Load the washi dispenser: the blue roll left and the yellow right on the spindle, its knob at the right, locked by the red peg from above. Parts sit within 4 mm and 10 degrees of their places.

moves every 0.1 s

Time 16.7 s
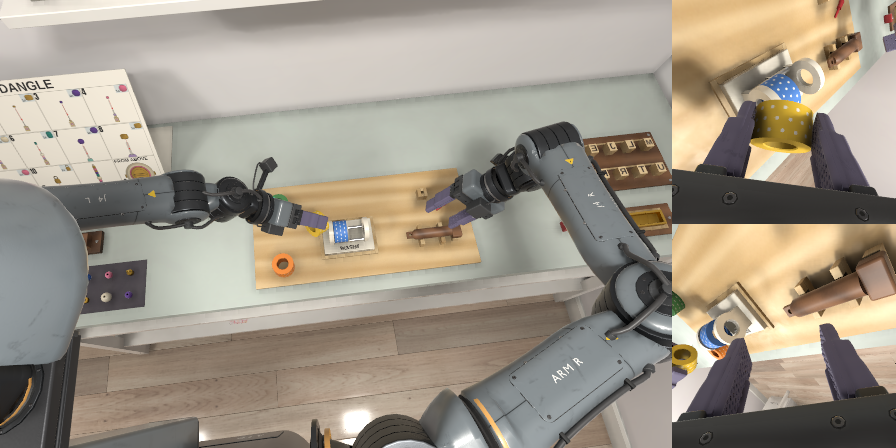C569 R556704335445583493578548461060e589619268 L489703331573568510563440450048e383613293

R525504501479534491500 L515495500529526501500e510499501
R525505501480535492500 L515496500529526502500e510501501
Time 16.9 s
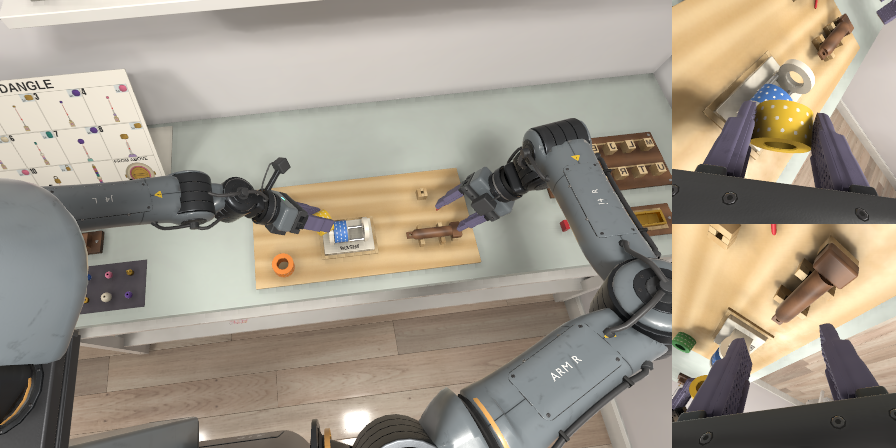C569 R561705335449586493567535435060e589619269 L492702331574567510551455426048e385613293

R526505501481535492500 L516497500529526502500e511502501
R526505501482534492500 L515497500528524501500e511501501
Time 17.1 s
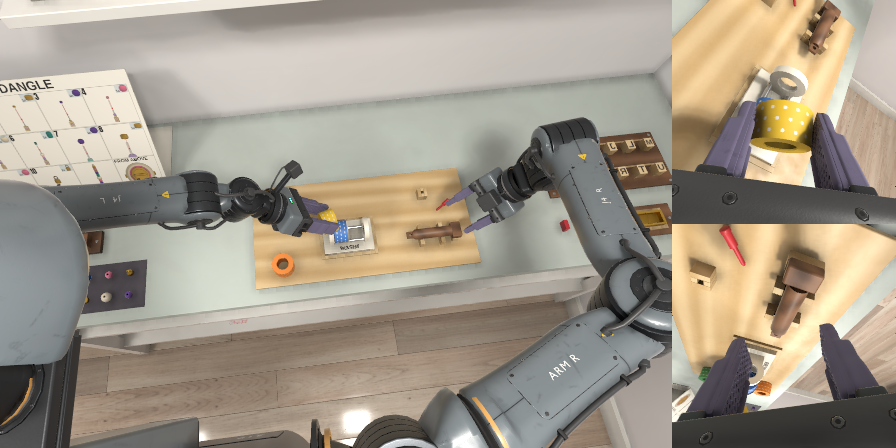C569 R567706335453588493548520415060e589619270 L495701331575566510535475410048e387613294

R521505501486530493500 L512497500523519501500e508502501
R516506501489524495500 L508497500516514501500
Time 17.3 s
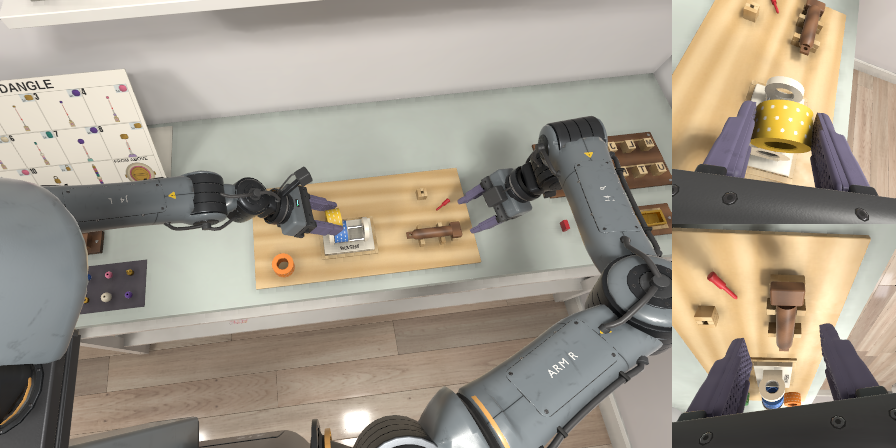C569 R572707335456590494527507404060e588620270 L498701331575565511520492402048e389613294

R510511500493514497500 L504499499508508500500
R504514500497506498500
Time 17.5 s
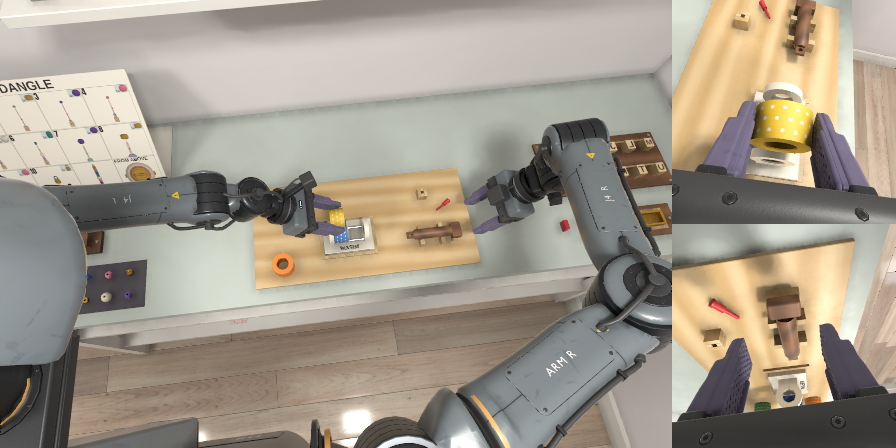C569 R575709335457590494515501401060e588621271 L500700331576564510514499401048e390613294

R501510500 L499500500
hold
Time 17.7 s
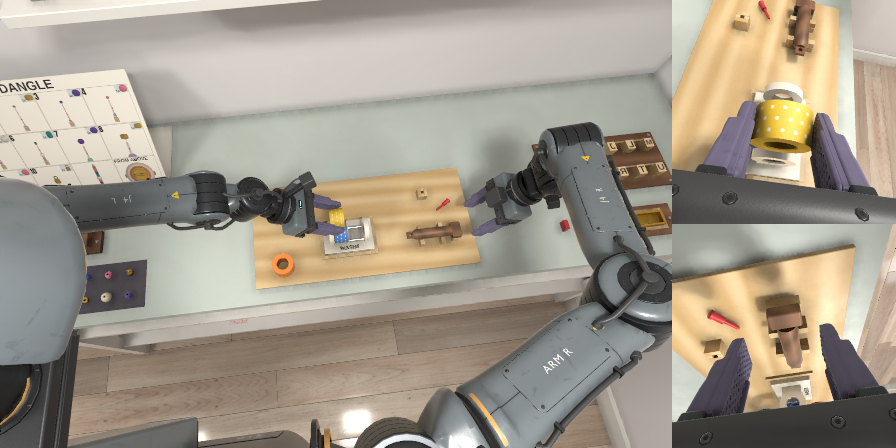C569 R575712335458591494514500401060e588621271 L499701330576564510513499401048e390613294

hold
hold
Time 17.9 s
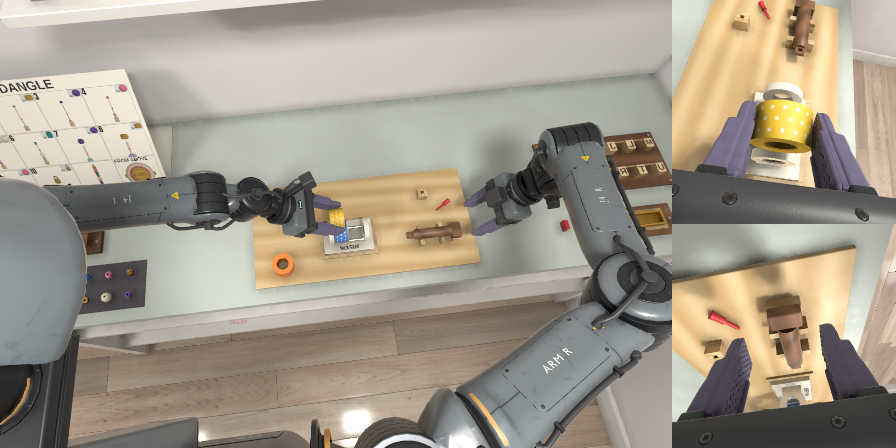C569 R575712336458591494514500401060e588621271 L499700331576564510513499401048e390613294

R497510499 L510500501501500501500
R495521498 L521501502
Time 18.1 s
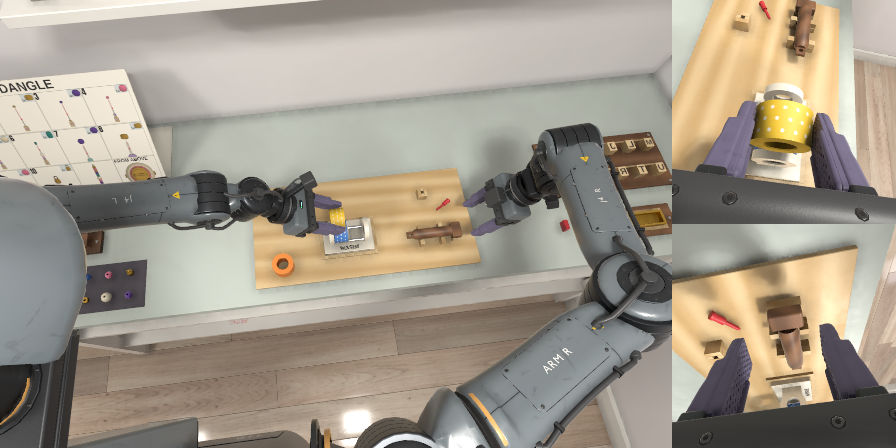C569 R574714335458591494514500401060e587622271 L501700331576564510513500401048e392613294

R493525498500501500500 L524503501
R492524498 L521505502
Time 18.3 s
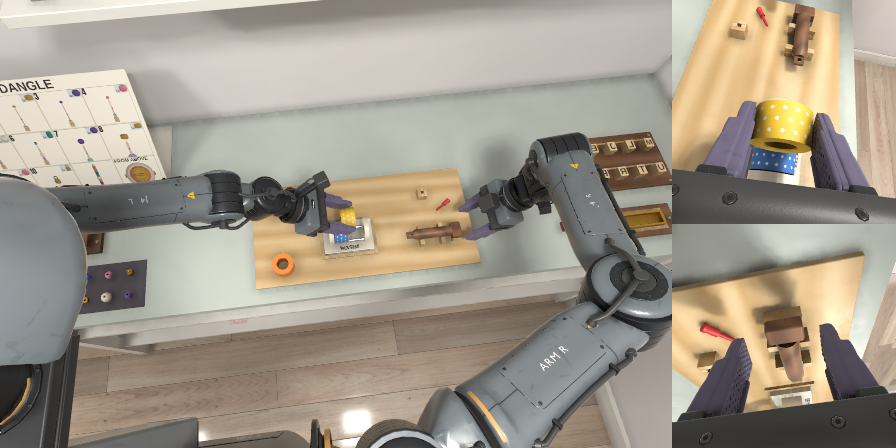C569 R573719335458591494513500401060e587624272 L507701331576565510513500401048e397615294

R492520498 L513510502e511514500
R494514499 L506515501e503519501
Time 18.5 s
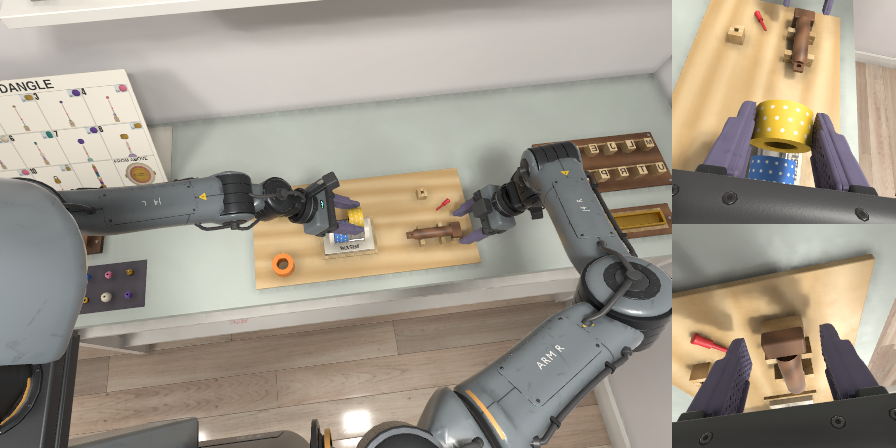C569 R571724334458591494513500401060e587626272 L510703332576565510513500401048e400618294

R497507500 L502520500e502520500
L502523500e504519499
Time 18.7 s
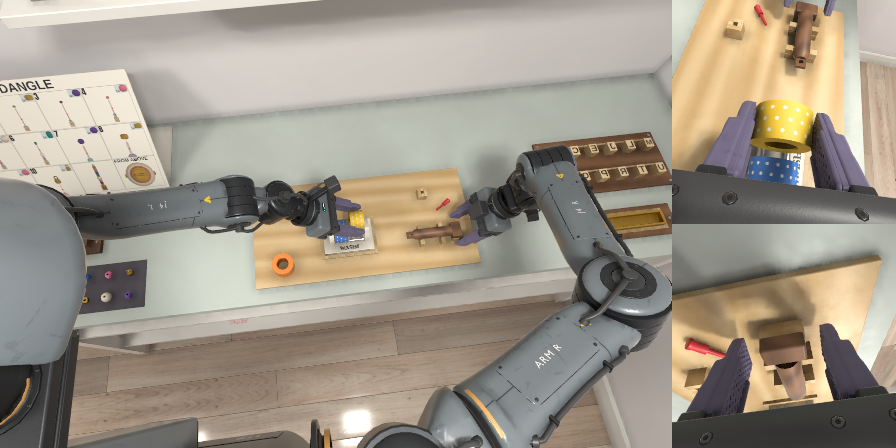C569 R570726334458591494513500401060e587627272 L510707332576565510513500401048e400622294

L502523500e504521499
L501519500e501522499
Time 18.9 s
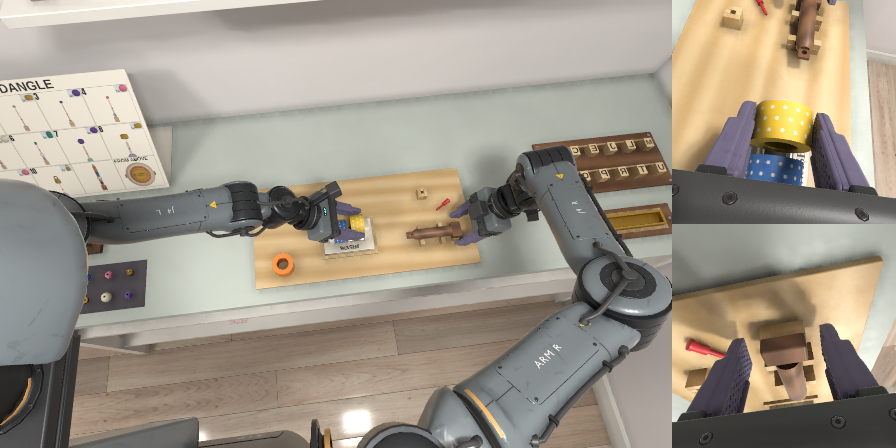C569 R571726334458591494513500401060e587627272 L511713332576565510513500401048e401627294

L499515500e499518499
L499512500
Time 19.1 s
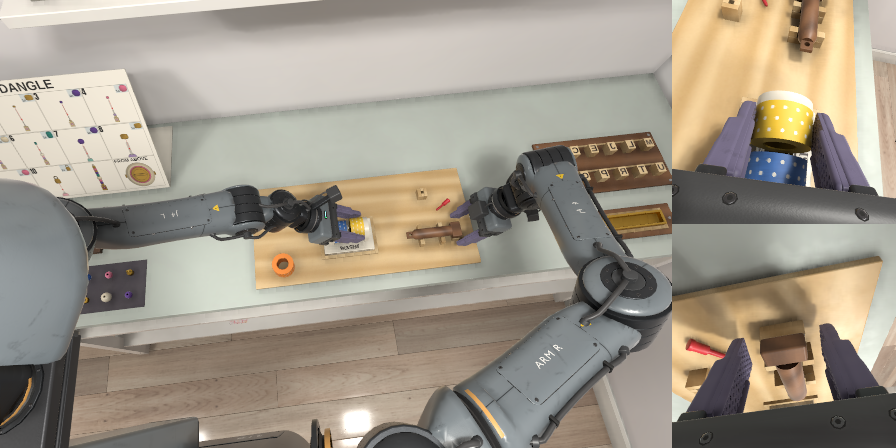C569 R571726334458591494513500401060e587627272 L511716332576565510513500401048e401631293

L500506500
R500500500
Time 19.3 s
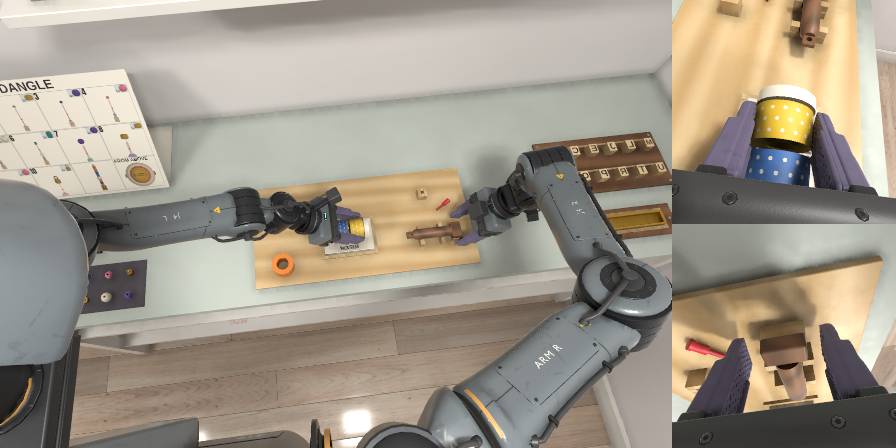C569 R571726334458591494513500401060e587627272 L511718332576564511513500401048e401633293

hold
hold
R500500500500500501460 L500500500500500500512
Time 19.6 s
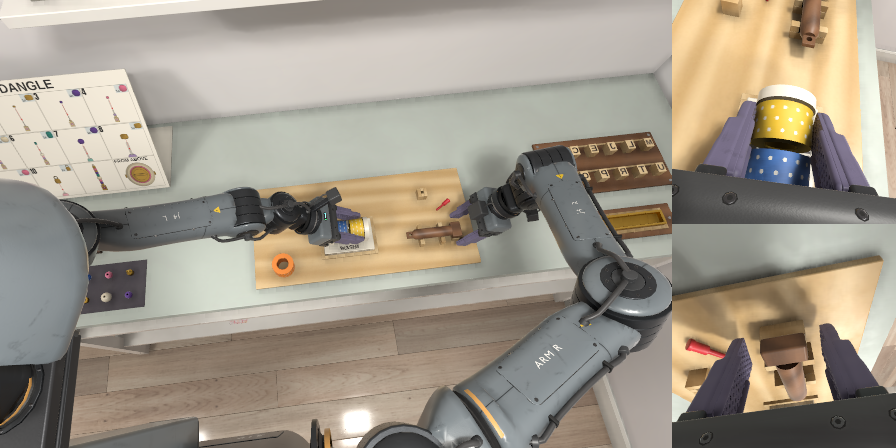C569 R570726334458591494513500401060e587627272 L511718332576565510513500401048e401632293

R500500500500500501460
R500500500500500500460
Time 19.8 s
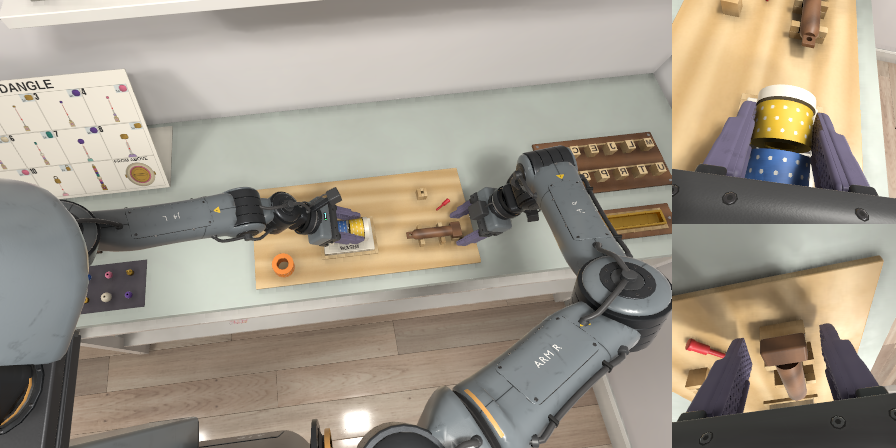C569 R570726334457590494513500401059e587627272 L511718332576565510513500401048e401632293

R500500500500500500460
R500500500500500500460
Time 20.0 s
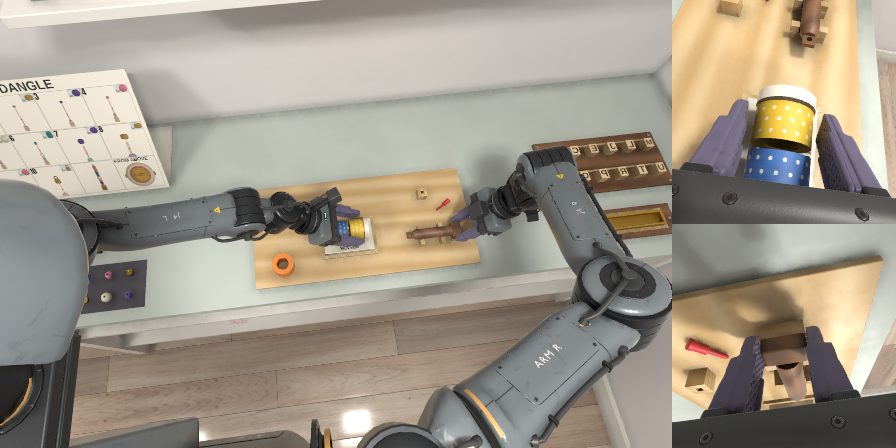C569 R570726334457590495513500401037e587627272 L511718332576565511513500401060e401632293

R500500500500500500490
R500493500500500500490 L495493499
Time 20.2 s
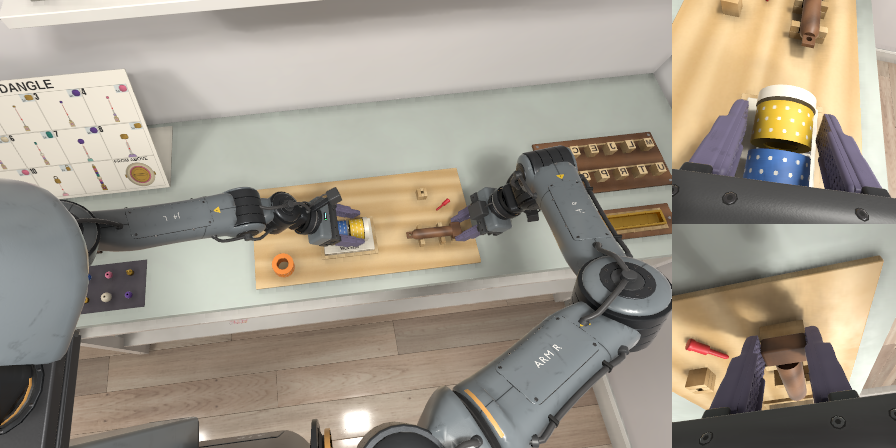C569 R570726334458590494513500401037e587627272 L511718332576565511513500401060e401632293

R500480500500500500490 L486481498
R498471501 L476470499
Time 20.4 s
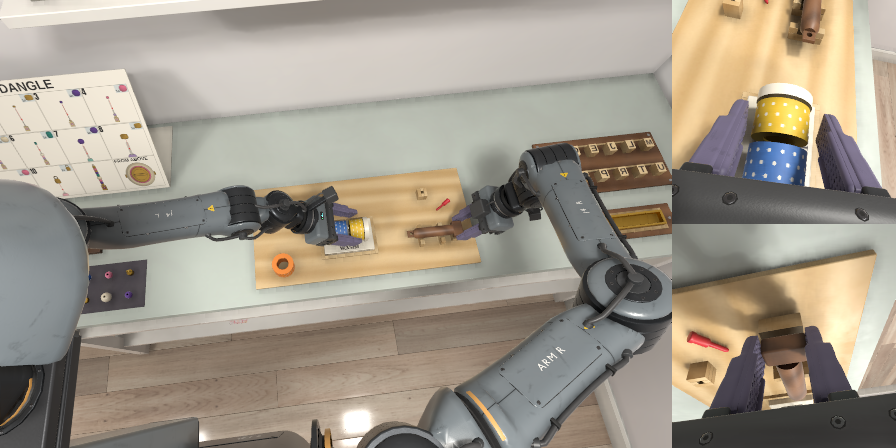C569 R571722334458590495513500401037e588626271 L508714331576565511514501401060e397629294

R493468501 L468464497
R485470501 L464466497498500502500
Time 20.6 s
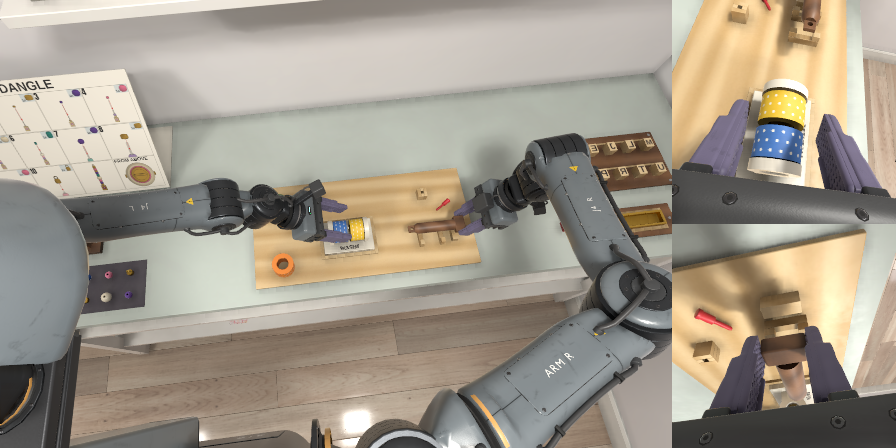C569 R569715335458590495513500401037e589623269 L501706331576565511514501401060e389622294

R476473502 L463474499496498506500
R468474503 L460487503492495512500
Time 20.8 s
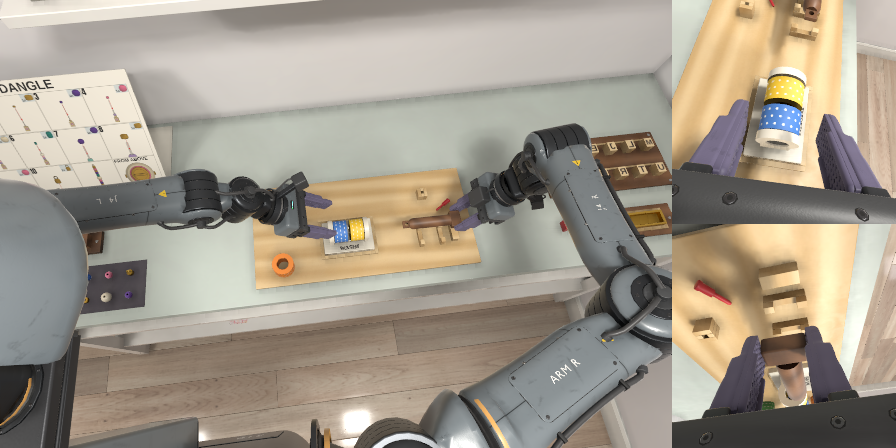C569 R564709335458591495513500401037e590622268 L493700330573568510515499401060e382615293

R462473504e500490501 L451498508487491521500
R463477504 L443505512484487528500
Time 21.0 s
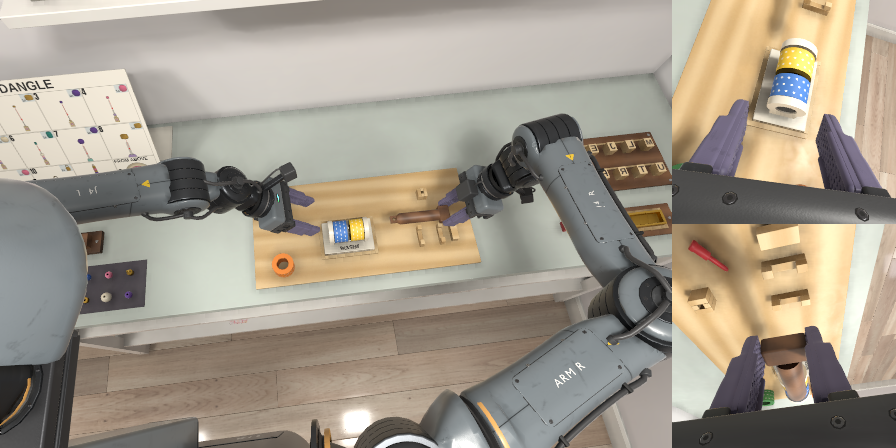C569 R556703335458591495513500401037e590620268 L482699331562578508522492403060e381608292

R471482504500499500500 L439508515484484531500
R482489502 L438510514486482533500
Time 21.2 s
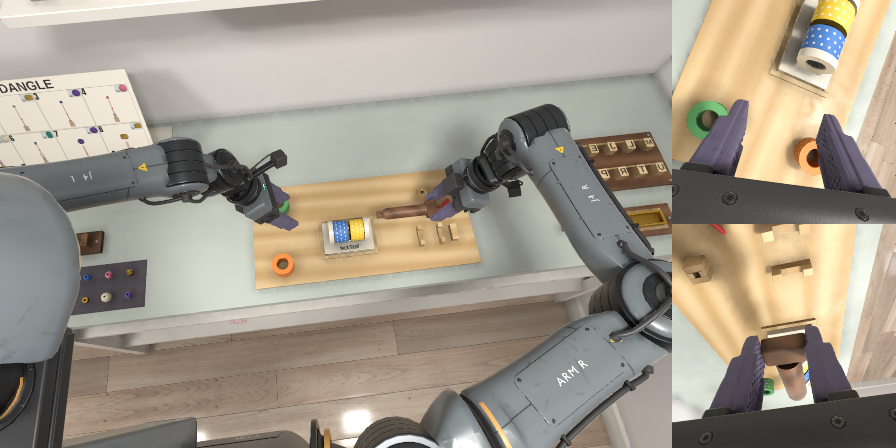C569 R549699336458591494513500401037e589618269 L469701335541591503536487408060e385602292

L438508514489481534500
R499499500 L445506513492483530500e541499498
